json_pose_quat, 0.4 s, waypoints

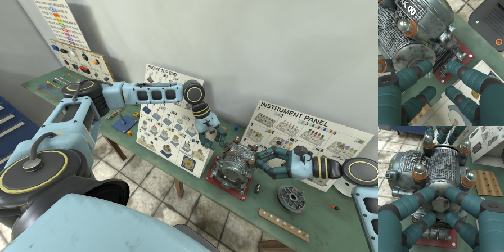R 453 -60 1014, -2 84 -54, 99 11 12, 11, tips 19 -14 131, 19 13 131, -19 13 131, -19 -14 131. L 437 116 1012, -4 -49 -87, -70 63 -33, 16, tips 19 14 131, 19 -18 132, -19 -14 131, -19 14 131. Base. Head 31 49. Camera 119 40 1466, 56 34 -75, 52 -85 0
{"right": {"position": [0.453, -0.060, 1.014], "rotation": [0.318, -0.565, -0.672, -0.358], "gripper": 0.011, "thumb": [0.019, -0.014, 0.131], "index": [0.019, 0.013, 0.131], "middle": [-0.019, 0.013, 0.131], "ring": [-0.019, -0.014, 0.131]}, "left": {"position": [0.437, 0.116, 1.012], "rotation": [0.113, 0.364, -0.896, 0.228], "gripper": 0.016, "thumb": [0.019, 0.014, 0.131], "index": [0.019, -0.018, 0.132], "middle": [-0.019, -0.014, 0.131], "ring": [-0.019, 0.014, 0.131]}, "base": [0.000, 0.000, 0.000], "head": [0.548, 0.850]}

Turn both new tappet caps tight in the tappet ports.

{"right": {"position": [0.452, -0.057, 1.011], "rotation": [0.455, -0.824, -0.301, -0.151], "gripper": 0.012, "thumb": [0.019, -0.014, 0.130], "index": [0.019, 0.014, 0.131], "middle": [-0.019, 0.014, 0.131], "ring": [-0.019, -0.014, 0.132]}, "left": {"position": [0.464, 0.088, 1.019], "gripper": 0.013, "index": [0.019, -0.015, 0.131]}, "base": [0.000, 0.000, 0.001]}
